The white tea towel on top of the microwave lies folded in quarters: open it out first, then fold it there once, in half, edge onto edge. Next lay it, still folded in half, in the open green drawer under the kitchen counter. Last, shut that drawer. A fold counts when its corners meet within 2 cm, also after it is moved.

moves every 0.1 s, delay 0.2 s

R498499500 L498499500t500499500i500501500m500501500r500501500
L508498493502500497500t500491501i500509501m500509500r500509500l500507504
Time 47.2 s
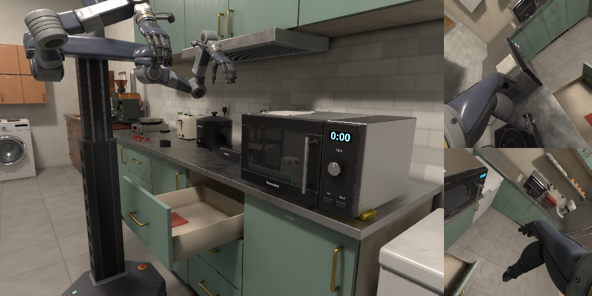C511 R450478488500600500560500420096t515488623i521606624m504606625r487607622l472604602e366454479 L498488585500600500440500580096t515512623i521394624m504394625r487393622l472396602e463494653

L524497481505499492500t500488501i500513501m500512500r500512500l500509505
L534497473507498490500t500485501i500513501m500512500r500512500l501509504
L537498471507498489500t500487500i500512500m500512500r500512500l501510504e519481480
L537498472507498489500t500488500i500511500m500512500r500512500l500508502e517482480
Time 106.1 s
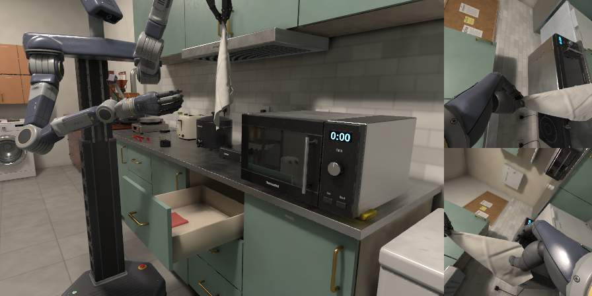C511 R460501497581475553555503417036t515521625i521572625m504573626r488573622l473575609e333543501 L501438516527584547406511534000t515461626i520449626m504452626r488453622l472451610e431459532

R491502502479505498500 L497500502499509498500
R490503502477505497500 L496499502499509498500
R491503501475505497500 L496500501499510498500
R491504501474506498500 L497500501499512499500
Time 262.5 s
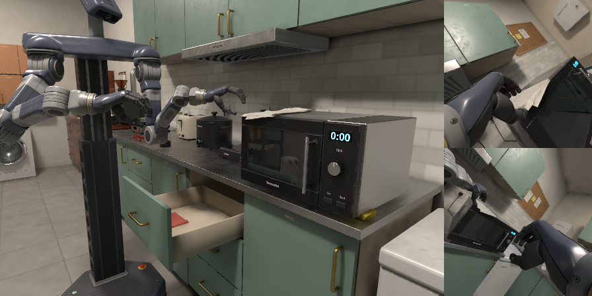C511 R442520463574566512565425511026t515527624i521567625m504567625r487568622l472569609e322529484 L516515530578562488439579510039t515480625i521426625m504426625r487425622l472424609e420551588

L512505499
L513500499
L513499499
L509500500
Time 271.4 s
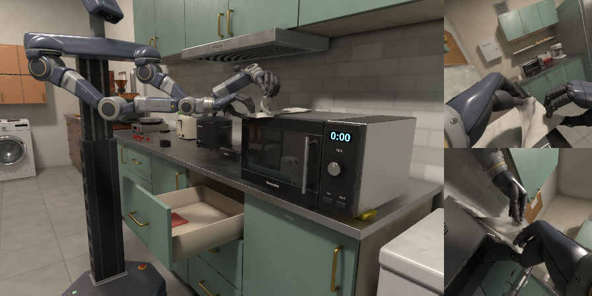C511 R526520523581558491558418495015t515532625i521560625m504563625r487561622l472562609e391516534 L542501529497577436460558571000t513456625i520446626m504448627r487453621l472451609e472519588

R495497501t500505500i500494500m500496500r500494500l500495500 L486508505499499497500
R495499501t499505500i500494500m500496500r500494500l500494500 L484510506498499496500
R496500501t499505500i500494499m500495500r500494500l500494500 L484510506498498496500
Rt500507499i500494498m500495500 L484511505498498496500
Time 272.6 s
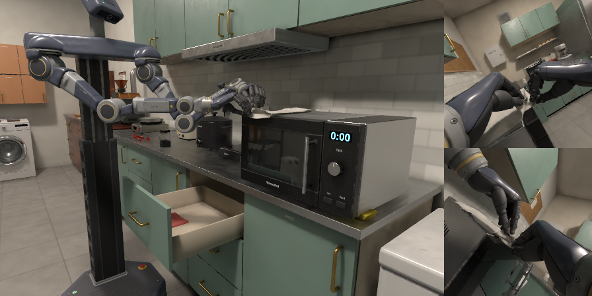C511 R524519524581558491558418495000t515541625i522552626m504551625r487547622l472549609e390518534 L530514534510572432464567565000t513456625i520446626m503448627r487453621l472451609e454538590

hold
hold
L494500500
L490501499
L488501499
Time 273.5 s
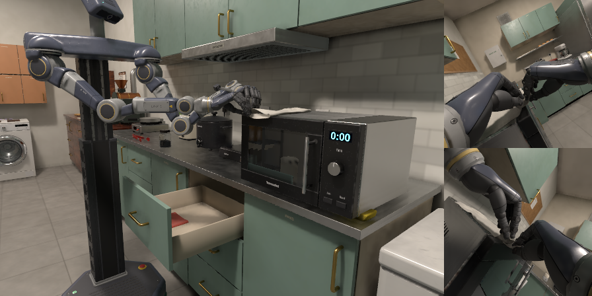C511 R524519524581558491558418495000t514542625i520553626m503551625r487547622l472549609e390518534 L526515533511572432464567565000t513456625i520446626m503448627r487453621l472451609e451540590

hold
L499498501
L498496501t503488495i500507497m501504496r500495501l499496501
L497495502t502504499i501497499m501494498r500492500l499488501
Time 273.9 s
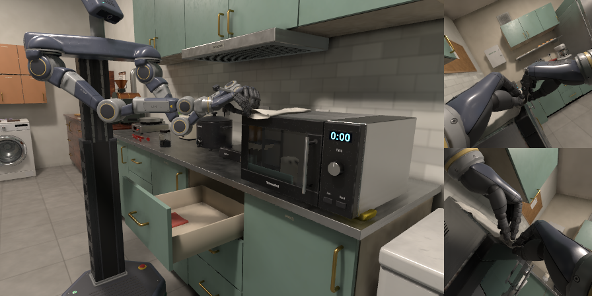C511 R524519524581558491558418495000t514542625i520553626m503551625r487547622l472549609e390518534 L525515533510572432464567565000t513456625i520446626m503448627r487453621l472451609e450540590

L497496502t502515499i500490499m501487499r500484500l501486500
L496496503t502517499i500489499m500488499l501488500
L494496504i500491500r500490500l501494499
L492498506t500505500i500497500m500498499l500495499
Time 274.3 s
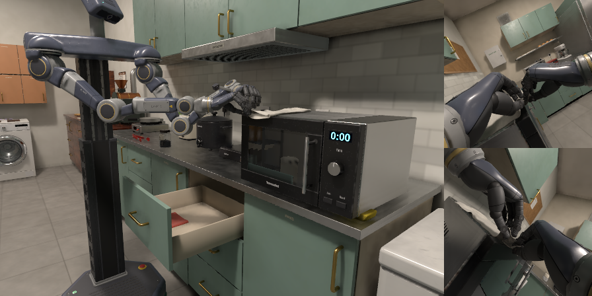C511 R524519524581558491558418495000t514542625i520553626m503551625r487547622l472549609e390518534 L525514534511572432464567565009t515464624i521440625m504439626r487441621l472439610e451540590

L489498508
L488497510l500498500
L490494511
L502487511503500502500
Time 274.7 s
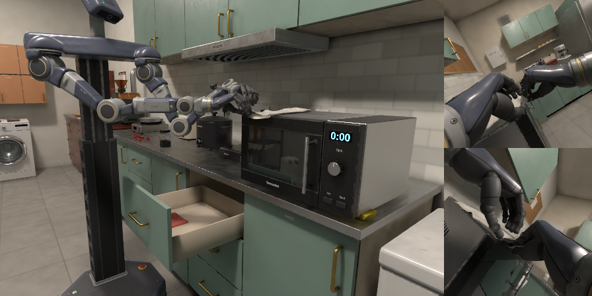C511 R524519524581558491558418495000t514542625i520553626m503551625r487547622l472549609e390518534 L521513537511572432464567565023t515472624i521435625m504435625r487434621l472433609e449541591

L515481510507500503500
L523481505509499503500
L526484500510499503500
L528489490511499504500
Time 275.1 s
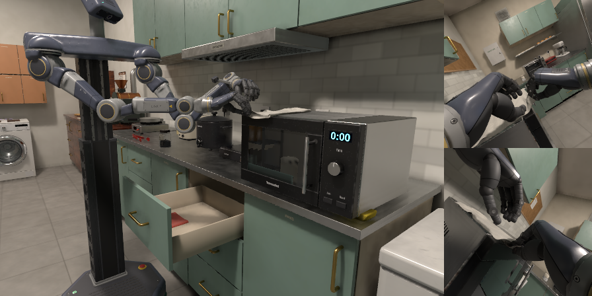C511 R524519524581558491558418495000t514542625i520553626m503551625r487547622l472549609e390518534 L525507541509577437462561569023t515472624i521435625m504435625r487434621l472432609e455538592

L530494481511498504500
L527499474511499503500
L523501472509499502500
L513503470506499501500
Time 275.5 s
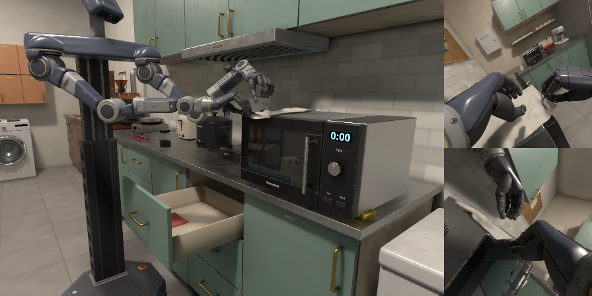C511 R524519524581558491558418495000t514542625i520553626m503551625r487547622l472549609e390518534 L538504536504587450457546577022t515472624i521435625m504435625r487434621l472432609e469524591

L505505470504499501500
L501506470503499500500
L500506470502499500500
L500507470502500501500
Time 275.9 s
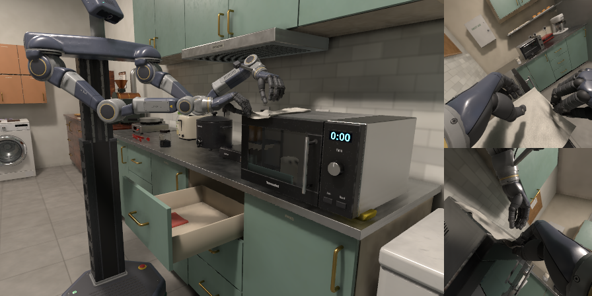C511 R524519524581558491558418495000t514542625i520553626m503551625r487547622l472549609e390518534 L544506523501591459455537581022t515472624i521435625m504435625r487434621l472432609e474515585

L500508472502500500500
L499509481
L497510490501499500500
L497510495
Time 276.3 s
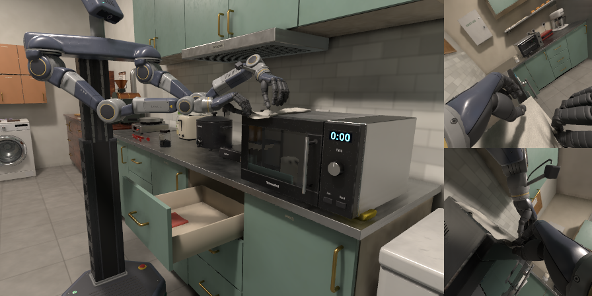C511 R524520524581558491558418494000t514542625i520553626m503551625r487547622l472549609e390518534 L545510511501592462455534582022t515472624i521435625m504435625r487434621l472432609e474511579

L497509498
L497507500
L498504500
hold
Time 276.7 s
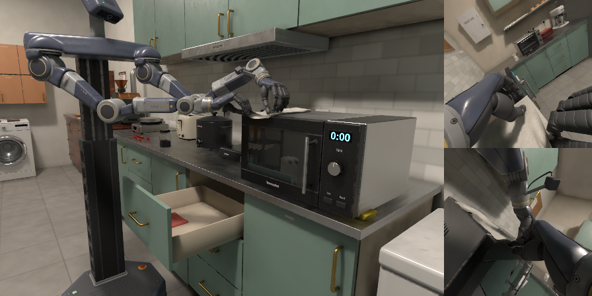C511 R524519524581558491558418495000t514542625i520553626m503551625r487547622l472549609e390518534 L545515509501593463454534582022t515472624i521435625m504435625r487434621l472432609e473513578

hold
Lm500500501
L498500500
L499500499
L500500497t500500501
L501500496
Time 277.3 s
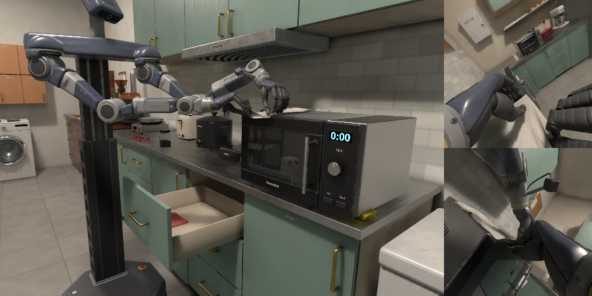C511 R524519524581558491558418495000t514542625i520553626m503551625r487547622l472549609e390518534 L545516509501593462454534582022t515471624i521435625m504434626r487434621l472432609e472514578

L502500495
L503500495
L503500494t499502500
L503500494
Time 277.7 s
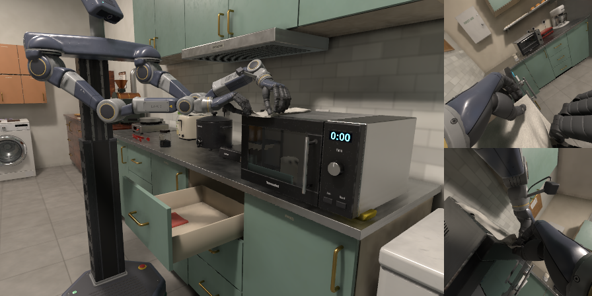C511 R524519524581558491558418495000t514543625i520553626m503551625r487547622l472549609e390518534 L546516507501593463454534582021t516471625i521435625m504435626r487434621l472432609e473512577

L503500494
L502500495
L501500497
L500501498t498500500
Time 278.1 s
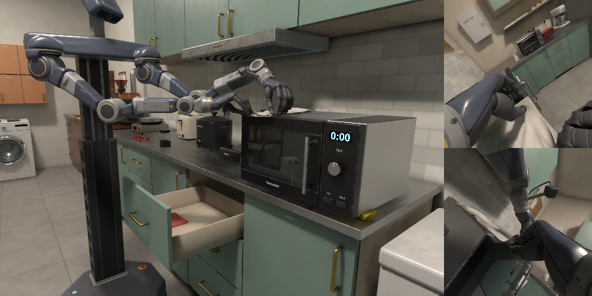C511 R524519524581558491558418495000t514543625i520553626m503551625r487547622l472549609e390518534 L548516504501593463454533582023t516472625i521435625m504435626r487434621l472432609e474509576

hold
hold
L500501499
Rt503515494i500491496m501498498r500502500l500502500 L501501498t499499500
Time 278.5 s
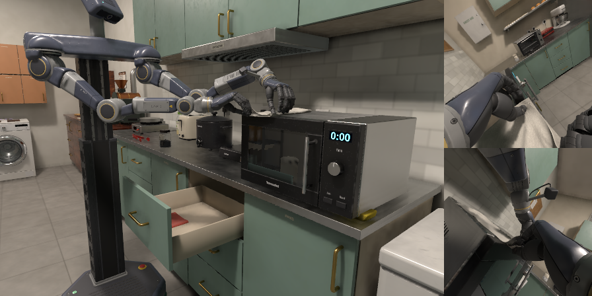C511 R524519524581558491558418495000t514543625i520553626m503551625r487547622l472549609e390518534 L549516504501593463454534582023t515473625i521435625m504435626r487434621l472432609e475507576

R497500501t502501498i501501499m501506500r500508500l499508501 L500501498
R497501501t501489499i501510499m501512500r500513500l499514500
R496502501t501485500i500513500m500513500r500515500l500515500
R495501500t500486500i500510499m500509500r500511500l501510499 L498500500
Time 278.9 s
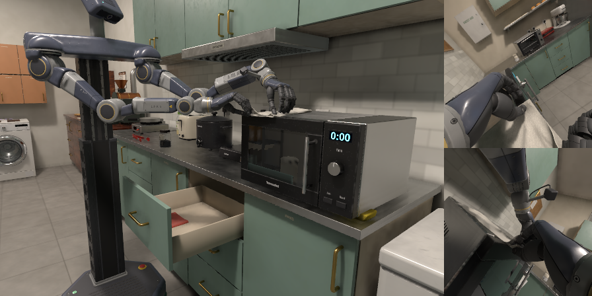C511 R524520524581558491558418495000t514542624i521555626m504555625r487552622l472555610e390518534 L549516503501593463454534582022t515472625i521435625m504435626r487434621l472432609e475507575

R494501500t500493500i500504500 Lt499501500
R493501499t500498500m500501500
R491502499l500501500
R489500498
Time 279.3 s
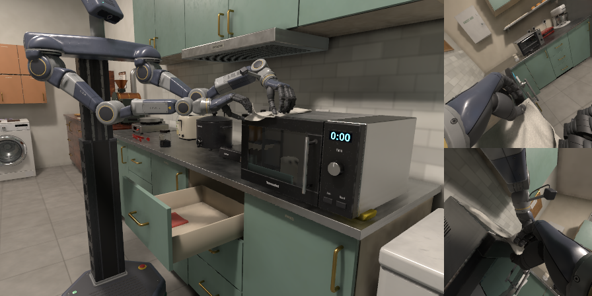C511 R523521524581558491558418495023t515528624i521566625m504566625r487565622l472567609e389520534 L549516503501593463454534582021t515471624i521435625m504435626r487434621l472432609e475507575

R486499498 Lt499502500
R483499498
R481499497 L498497501t500502500
R478499496 L498493502t500502500
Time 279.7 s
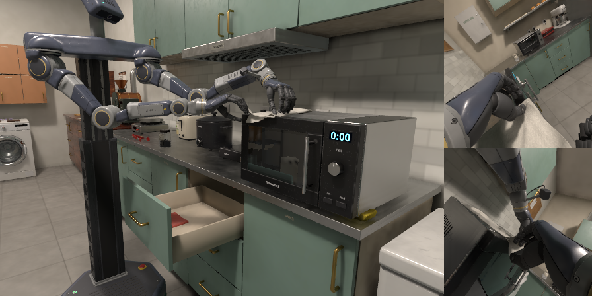C511 R518521523581558491558418494023t515528624i521566625m504566625r487566622l472568609e385525534 L549516503501593462454534582021t514471624i521435625m504435626r487434621l472432609e475507575

R476500495 L501487505
R474500495 L504481509t501500500
R473499496 L505477512
R476499497 L504476511
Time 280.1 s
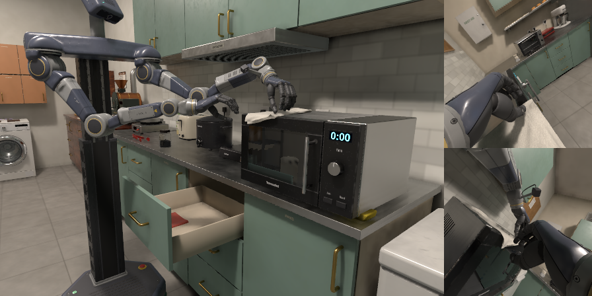C511 R509521521581558491558418495023t515528624i521566625m504566625r487566622l472568609e378533532 L550512504501593462454534582023t514473624i521435625m504435626r487434621l472432609e475505575

R485499498 L502484507t500499500
L500494503
hold
hold
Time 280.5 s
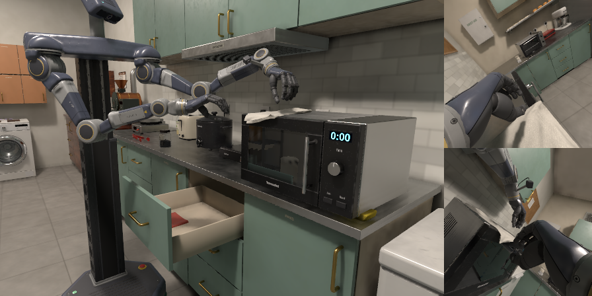C511 R501521519581558491558418495023t515528624i521566625m504566625r487566622l472568609e371538530 L553505508501593462454534582022t515472624i521435625m504435626r487434621l472432609e478499577

hold
hold
L496498500
hold
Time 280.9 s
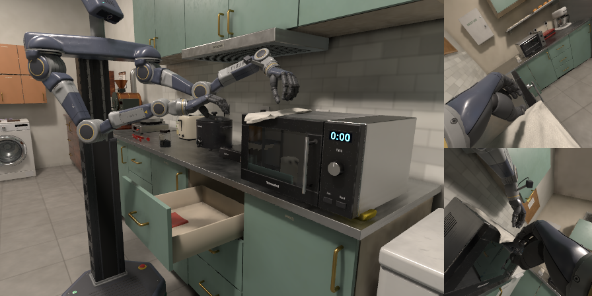C511 R501521519581558491558418495023t515528624i521566625m504566625r487566622l472568609e371538530 L553505508501593462454534582022t515472624i521435625m504435626r487434621l472432609e478499577

R499499500
hold
L498499501
hold
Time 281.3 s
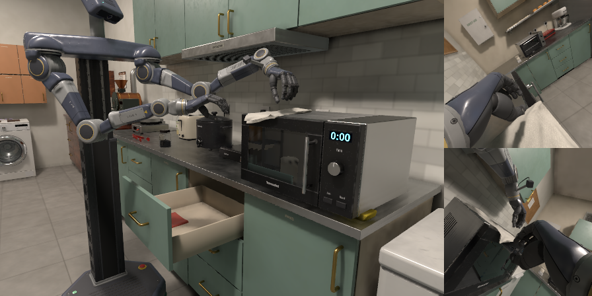C511 R501521519581558491558418495023t515528624i521566625m504566625r487566622l472568609e371538530 L552505508501593462454534582022t515472624i521435625m504435626r487434621l472432609e478499577

R491497491500499500500 L494498502499497498500t500509500i500491500m500491499r500491500l500491500e498511505
R478495475500497500500 L488498505499490495500t500518500i500483500m500483499r501484500l500484500
R469496464500496501500 L483498506498486492500t500520500i500480500m500482500r501485501l500483501
R466496462501495502500 L481498505498485491500m500487500r500487500l501490500
R466496463501495502500e474497459 L482498505498485492500i500494500
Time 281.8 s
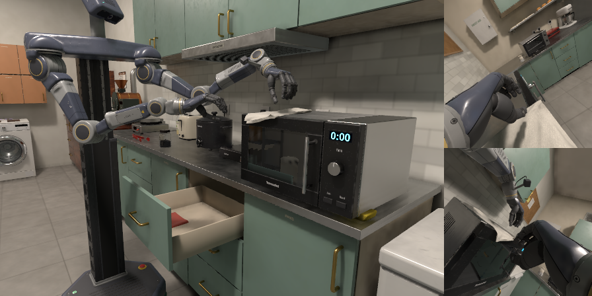C511 R497520514581558493558418496023t515528624i521566625m504566625r487566622l472568609e367539523 L551505509507592462449536578039t515480624i521426625m504426625r487425622l472423609e476506579

R467496464500495502500e474495465 L483498507498485492500l500498499
R468496465500495502500e475494468 L484498508498485492500
R467497464500494502500e476494474 L484498507498485492500l499495499
R466498463500494502500 L484498506498485492500l499495499
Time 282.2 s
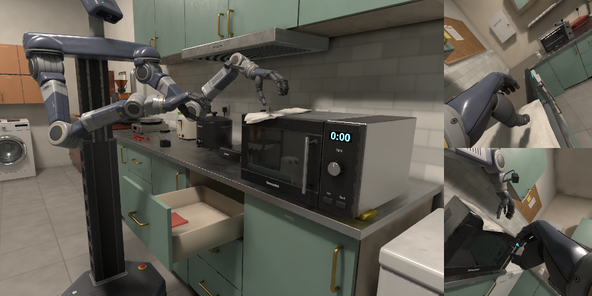C511 R483519497580560499560420500023t515528624i521566625m504566625r487566622l472568609e355539505 L544504512528589463438546564066t515493624i521413625m504413625r487413622l473416611e467522581

R465499463500494502500 L483498505498484492500
R465500465501494502500 L483498505498484492500
R465501465501494502500 L484498506498485492500
R466501465500494502500 L485498506499485492500
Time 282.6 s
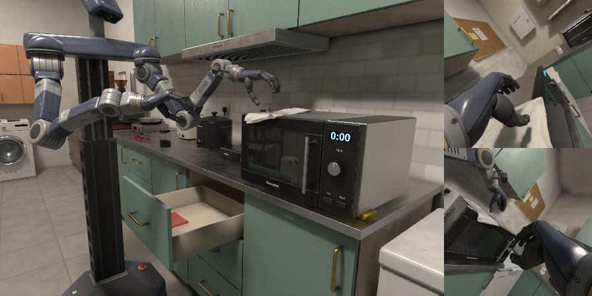C511 R469519481578563505563422505023t515528624i521566625m504566625r487566622l472568609e345537497 L539503515546583469431556546066t515494624i521413625m504413625r487412622l472411609e458532580

R466501465500494502500 L485499506499484492500
R466502466500495502500e490491485 L485499506498484492500
R465502466500495502500e490488483 L485499506498484492500
R473501473500495502500 L486500506499484491500
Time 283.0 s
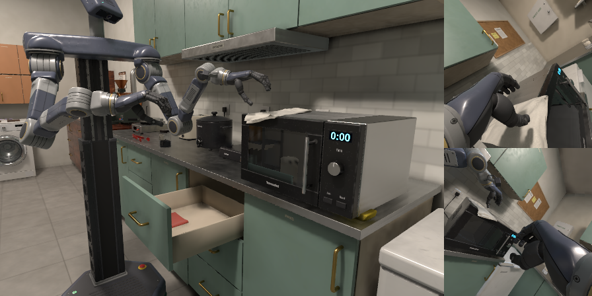C511 R454520465575565512564424511023t515528624i521566625m504566625r487566622l472568609e340536493 L533503517562575480430566527066t515494624i521413625m504413625r487412622l472411609e449538579

R487500488 L487502505499484491500
L488507505498486493500
L488513505498488494500
L489520505499490495500
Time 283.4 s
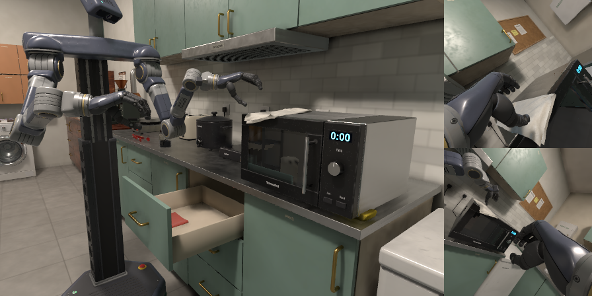C511 R443521454573566517565425515023t515528624i521566625m504566625r487566622l472568609e336532488 L527503520575566494434575509066t515494624i521413625m504413625r487412622l472411609e442541577

L490527502500493496500
L492531500500494497500
L495532500499494497500
L501526501499495497500
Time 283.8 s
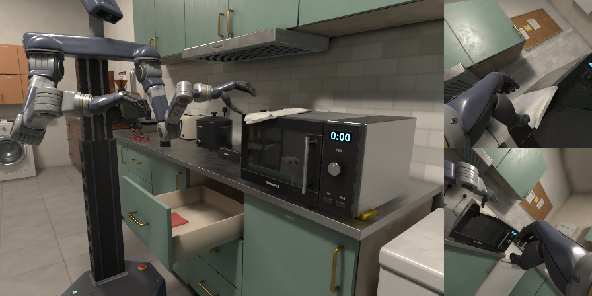C511 R443521455573567517565426515023t515528624i521566625m504566625r487566622l472568609e336532488 L522511521580560505440580498066t515494624i521413625m504413625r487412622l472411609e437544579

L508516502
L513507503
L515501504
L515499503
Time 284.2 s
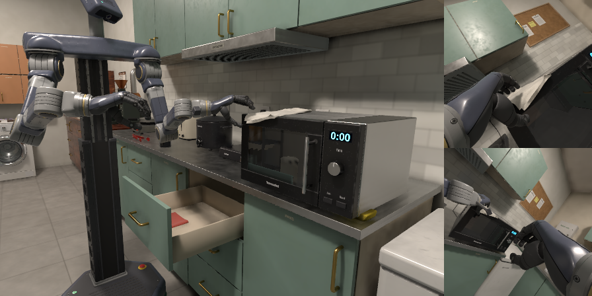C511 R443521454573567517565426515023t515528624i521566625m504566625r487566622l472568609e336532488 L523523521582557510444582493066t515494624i521413625m504413625r487412622l472411609e434546581

L514499502
L510499502
R499499501 L504499502
hold
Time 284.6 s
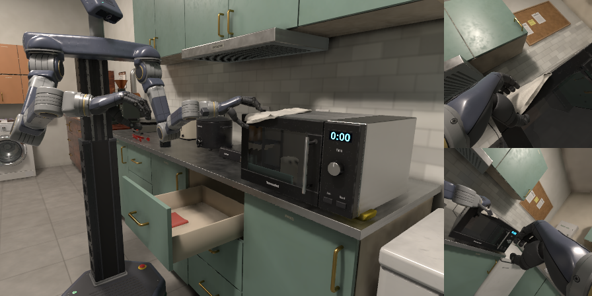C511 R443521455573567517565426515023t515528624i521566625m504566625r487566622l472568609e336532488 L530523522581557510443582493066t515494624i521413625m504413625r487412622l472411609e437545581

hold
hold
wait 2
R501500501 L501500501
hold
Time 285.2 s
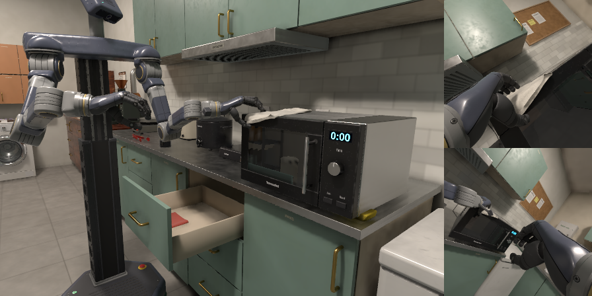C511 R443521455573567517565426515023t515528624i521566625m504566625r487566622l472568609e336532488 L531523522582557510443582493066t515494624i521413625m504413625r487412622l472411609e437545581

hold
hold
L498498501t500496500i500504500m500503500r500503500l500501500
L497497501t500487500i500512500m500512500r500512500l500510500
L496497500i500512500m500512500r500512500
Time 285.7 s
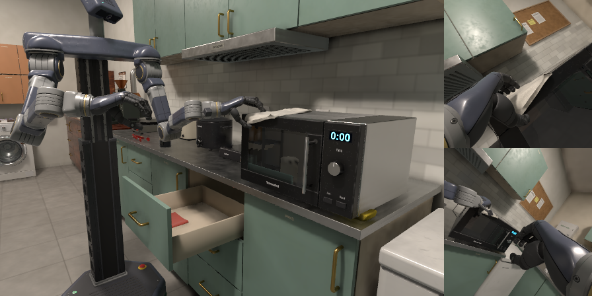C511 R443521455572567517565426515023t515528624i521566625m504566625r487566622l472568609e337532488 L532523522581557510443582493066t515494624i521413625m504413625r487412622l472411609e437544581

R499500502 L495497499t500489500i500512500m500512500r500512500l500506499
L494496499t500490500i500511500m500511500r500511500l500508499
L494495499t500492500i500505500m500505500r500505500l500510500
L494494500t500497500i500504500m500504500r500504500l500504500
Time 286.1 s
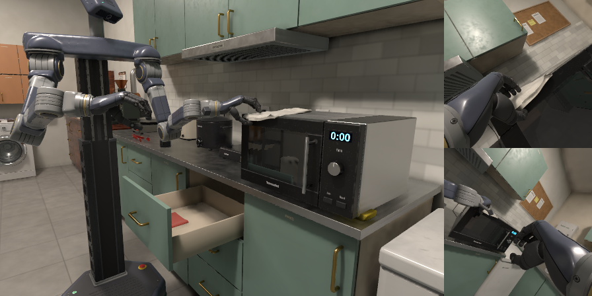C511 R443521455573567517565426515023t515528624i521566625m504566625r487566622l472568609e337532488 L530522522581557509443582493040t515481624i521426625m504426625r487425622l473422610e437544580

L496494501t500501500i500501500m500500501r500504500l500505500
L497494501t500497499i500504500m500502500r500506500l500506500
L498494502t500498500i500501500r501500500l500501500
L499494502t500495499i500502499m500502499r500503500l500504500
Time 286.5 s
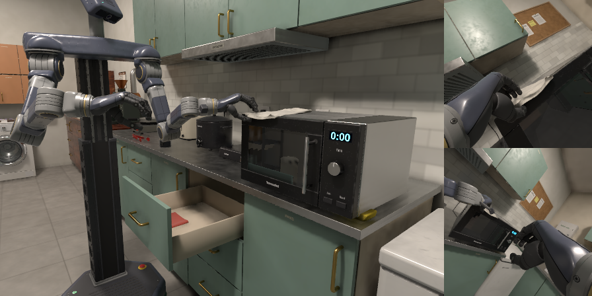C511 R443521455573567517565426515023t515528624i521566625m504566625r487566622l472568609e337532488 L528520522581557509443582493027t515475624i521433625m504432625r487433622l472430610e437544580

L499495503t500500501i500499500m500501500r500498500l500498500
L498496503r500498500
hold
R499499501 L499499501
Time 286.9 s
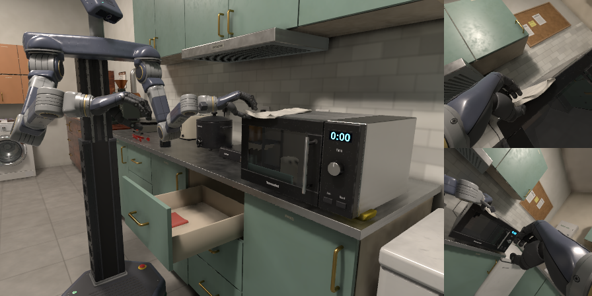C511 R443521455572567517565426515023t515528624i521566625m504566625r487566622l472568609e337532488 L528518522582557509443582493022t515471624i521435625m504434625r487436622l472434610e437544579

hold
hold
L498501501t500493499i500505500m500505500r500505500l500506500
L498502500
L497502500t500494500i500505500m500505500r500505500l500506500
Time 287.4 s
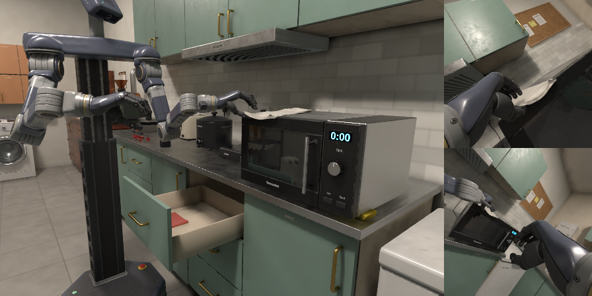C511 R443521455573567517565426515023t515528624i521566625m504566625r487566622l472568609e337532488 L528518522581557510443582493024t515473625i521434625m504434625r488433622l472432610e437544579

Lt500496500i500505500m500505500r500505500l500506500
L498501501t500496500i500505500m500505500r500505500l500506500
L498501501t500495500i500505500m500505500r500506500l500506500
L497501500t500496500i500506500m500505500r500506500l500506500
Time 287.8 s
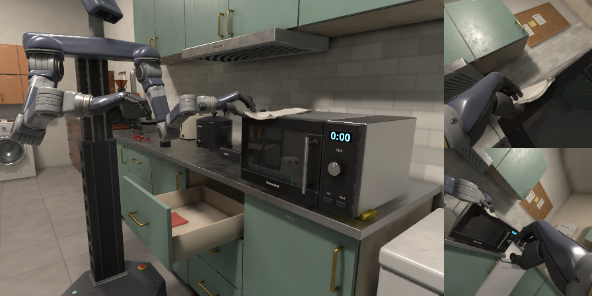C511 R443521455573567517565426515023t515528624i521566625m504566625r487566622l472568609e337532488 L527519522581557510443582493010t515466624i521440626m504440625r488440622l472440610e437545580

Lt500496500i500506500m500505500r500506500l501506500
Lt500495500i500506500m500505500r500506500l501506499
Lt500494500i500507499m500506500r500506500
Lt500492499m500506499
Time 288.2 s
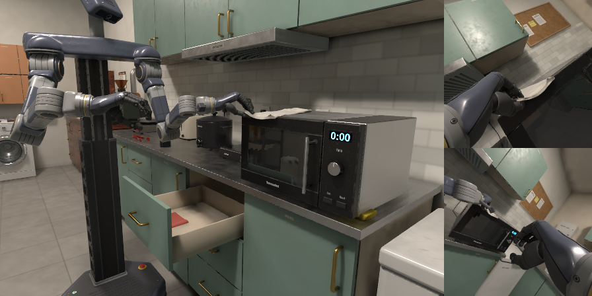C511 R443521455573567517565426515023t515528624i521566625m504566625r487566622l472568609e337532488 L526519522582557510443582493000t515462625i521447626m504447626r488448622l472448610e436545580

Lt500492497i499506498m500503498
Lt502483494i499510496m501505496r500501499
Lt503476491i498514495m501507496
L499496502t503474490i498515494m501508496
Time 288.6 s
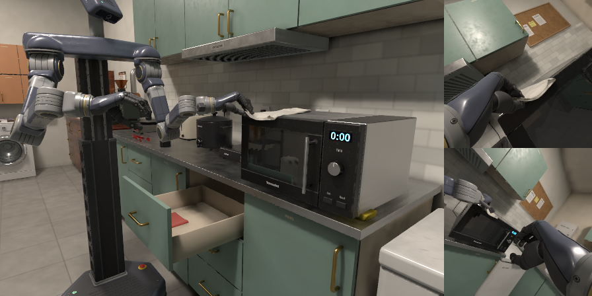C511 R443521455573567517565426515023t515528624i521566625m504566625r487566622l472568609e337532488 L526519522582557510443582493000t514462626i521448626m504449627r487452622l473451609e436545580

L500491502
L502485502
L505481503
L508477504
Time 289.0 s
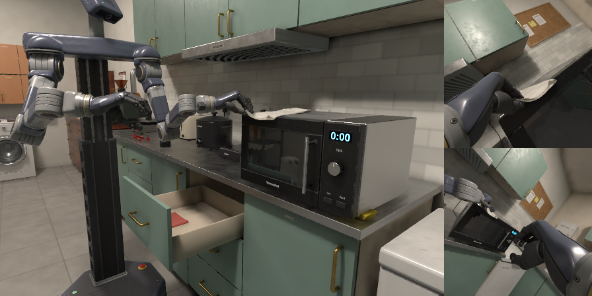C511 R443521455572567517565426515023t515528624i521566625m504566625r487566622l472568609e337532488 L526518522581557510443582493000t514462626i519449626m504449626r487453621l473451609e437544579

L510475505
L507483505
hold
hold
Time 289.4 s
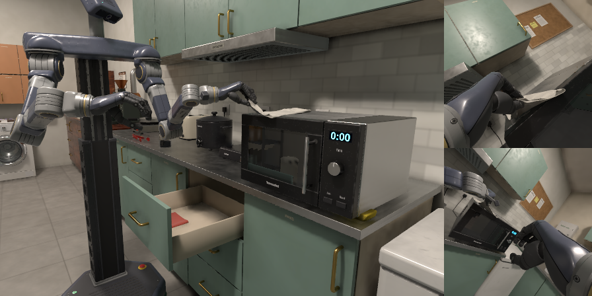C511 R443521455573567517565426515023t515528624i521566625m504566625r487566622l472568609e337532488 L530508523581557510443582493000t514462626i519449626m504449626r487453621l473451609e440542576

hold
R481510506 L505485504500501503500
R463521511500499499500 L512471508499502507500
R456525514500498499500 L514466510499502508500
